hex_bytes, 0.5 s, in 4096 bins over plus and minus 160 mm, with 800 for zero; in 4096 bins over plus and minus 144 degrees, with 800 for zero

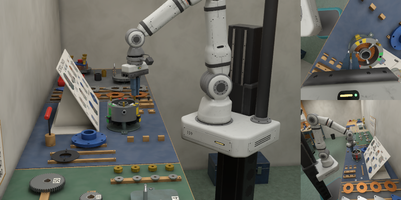R -58 473 1645, 0 100 -1, -68 0 -73, 6. Base. Camera 611, 0 29 96, 100 -1 0

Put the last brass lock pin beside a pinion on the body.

7FF7FF890800800800FF3800800800
